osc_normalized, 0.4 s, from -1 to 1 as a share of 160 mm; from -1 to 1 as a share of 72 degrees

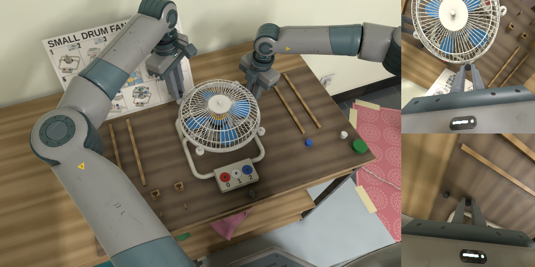R 689 -101 26, -3 8 -100, -94 -35 0, 18. L 696 150 173, -7 -6 -100, -64 77 0, 18. Base. Camera 150 250 849, 49 -15 -86, -33 -94 -2

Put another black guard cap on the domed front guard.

[-0.003, -0.002, 0.001, 0.000, 0.000, 0.000, 1.00, 0.002, -0.002, -0.092, 0.000, 0.000, 0.000, 0.99, 0.000, 0.000, 0.000]
